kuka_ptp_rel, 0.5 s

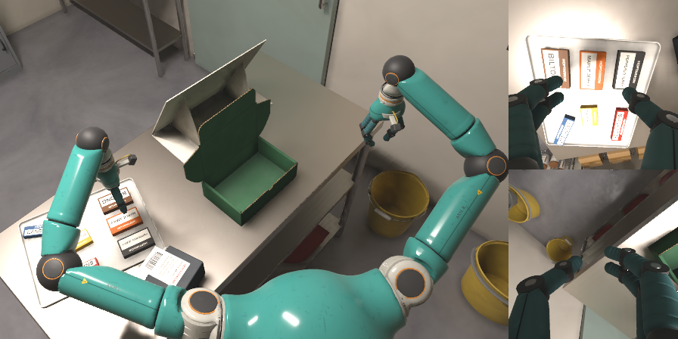R joints 147 83 -83 90 115 -115 -45, 479 -303 256, 1 -4 -100, 3 100 -3, 28, tips 0 -23 146, 12 22 147, -12 22 147. L joints 98 94 -44 91 101 -111 45, 490 430 142, 1 -1 -100, -94 -33 0, 76, tips 0 47 146, 12 -46 147, -12 -46 147. Torso joints 361. Base. Camera -256 177 1158, 60 -11 -79, -18 -98 0

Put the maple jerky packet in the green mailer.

R: GRIP(27.9)
L: PTP_REL {A1 -4.52, A2 1.51, A3 -0.50, A4 2.54, A5 0.20, A6 5.00, A7 -0.19}
SET_base({forward 0.0, left -0.4, turn_left 0.03})
